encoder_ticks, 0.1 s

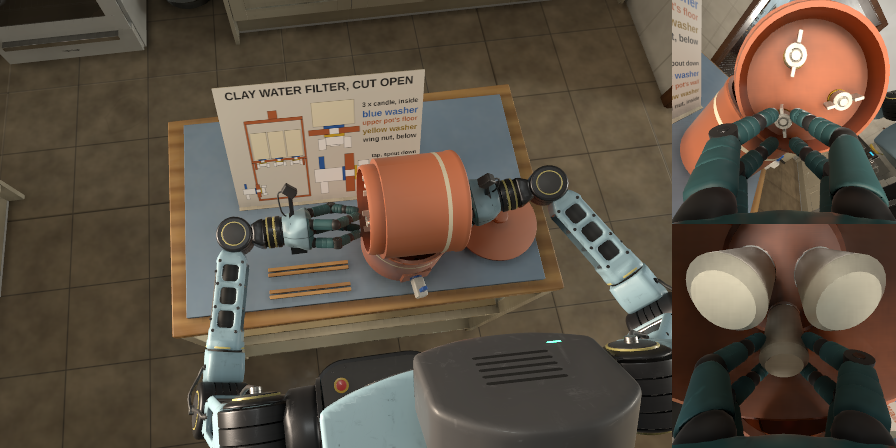R joints 14 45 -28 103 119 -64 16, 415 -77 1030, -3 97 -24, 100 0 -10, 35, tips 18 -26 130, 19 25 130, -19 24 130, -19 -24 130. L joints 3 22 -8 99 109 -79 55, 414 67 1033, 1 -100 -3, -68 -3 73, 11, tips 18 14 131, 19 -13 131, -19 -14 131, -19 13 131. Torso joints 794. Base. Camera 110 136 1941, 32 -4 -95, -13 -99 0
2202,2557,1732,3220,3398,1315,2228,35,18,-26,130,19,25,130,-19,24,130,-19,-24,130,2077,2299,1953,3171,3288,1150,2670,11,18,14,131,19,-13,131,-19,-14,131,-19,13,131,794,0,0,2048

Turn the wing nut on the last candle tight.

2202,2558,1732,3221,3398,1315,2228,20,17,-2,122,25,-11,112,-13,-10,114,-13,10,113,2079,2306,1947,3170,3295,1156,2748,11,18,14,131,19,-13,131,-19,-14,131,-19,14,131,794,0,0,2048
